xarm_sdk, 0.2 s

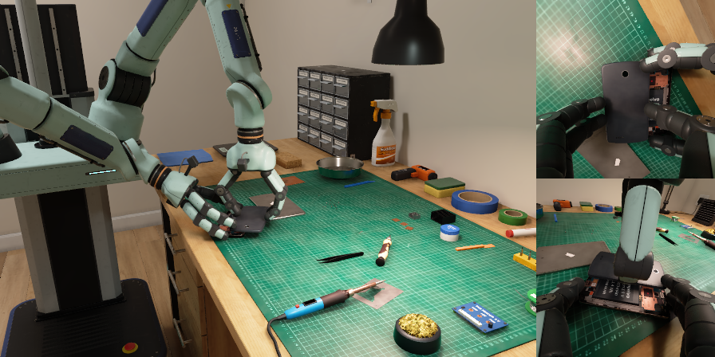R 456 397 775, 44 75 -50, 88 -47 7, 132, tips 0 -80 178, 15 68 181, -15 81 178. L 486 446 788, 0 0 -100, -53 -85 0, 59, tips 0 40 169, 15 -41 171, -15 -41 171. Camera 1440 103 1214, -88 35 -32, 38 92 -2
right.set_servo_cartesian([456.3, 397.1, 775.4, 172.0, -60.0, 68.5])
right.set_gripper_position(737)
right.move_thumb(0.0, -79.8, 177.8)
right.move_index(15.2, 68.2, 181.0)
right.move_middle(-15.2, 81.5, 178.3)
left.set_servo_cartesian([485.7, 445.9, 787.5, 179.9, 0.0, -31.8])
left.set_gripper_position(327)
left.move_thumb(0.0, 40.3, 168.6)
left.move_index(15.2, -40.6, 171.4)
left.move_middle(-15.2, -40.8, 171.4)

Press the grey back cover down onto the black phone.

right.set_servo_cartesian([456.5, 397.5, 773.3, 171.3, -59.8, 69.1])
right.set_gripper_position(652)
right.move_thumb(0.0, -72.7, 179.6)
right.move_index(15.2, 68.6, 181.0)
right.move_middle(-15.2, 70.5, 181.0)
left.set_servo_cartesian([470.0, 420.2, 786.8, 179.7, 0.1, -31.9])
left.set_gripper_position(243)
left.move_thumb(0.0, 29.4, 165.0)
left.move_index(15.2, -32.6, 169.4)
left.move_middle(-15.2, -33.2, 169.5)
